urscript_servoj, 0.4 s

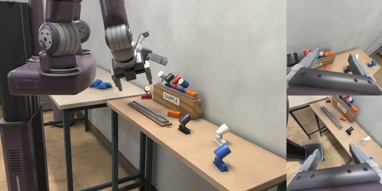R joints 37 8 25 133 60 49 -3, 303 -191 280, 24 64 -73, 97 -7 25, 94. L joints 17 -6 68 111 -28 -64 -172, 467 215 287, 93 -15 -34, -14 -99 7, 94. Torso joints 801. Base. Camera 254 -1094 507, 8 95 -29, 100 -8 3
servoj([0.6455, 0.1358, 0.4302, 2.3229, 1.0559, 0.8472, -0.0538]) # right
rq_move(0) # right
servoj([0.2953, -0.0984, 1.1848, 1.9304, -0.4803, -1.1173, -3.0070]) # left
rq_move(0) # left
set_torso([0.801])
set_base([0.000, 0.000, 0.0000])

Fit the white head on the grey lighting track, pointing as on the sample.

set_base([0.033, -0.010, 0.2230])
